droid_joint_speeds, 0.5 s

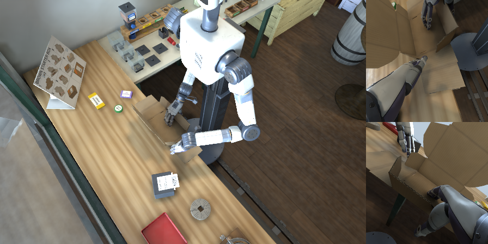R joints -41 2 -28 106 -42 -26 42, 235 -24 810, 13 14 -98, 98 13 15, 96, tips 15 -10 123, 21 104 125, 4 104 126, -12 104 122, -28 101 104. L joints -3 31 -23 109 37 -84 -43, 337 223 859, -15 38 -91, -26 87 41, 28, tips 56 -104 74, 26 -141 100, 4 -154 102, -17 -145 98, -39 -121 88. Torso joints 883. Base. Camera 759 661 2244, -33 -39 -86, -77 63 2

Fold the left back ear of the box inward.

[0.00, 0.00, 0.00, 0.00, 0.01, 0.00, 0.00, 0.13, 0.000, 0.000, 0.000, 0.000, 0.000, 0.000, 0.000, 0.000, 0.000, 0.000, 0.000, 0.000, 0.000, 0.000, 0.000, -0.47, -0.14, 0.15, 0.20, -0.03, 0.52, 0.20, 0.68, 0.000, 0.000, 0.000, 0.001, -0.002, -0.007, 0.000, 0.000, 0.000, 0.000, 0.000, 0.000, 0.000, 0.000, 0.000, 0.000, 0.000, 0.000, 0.000]
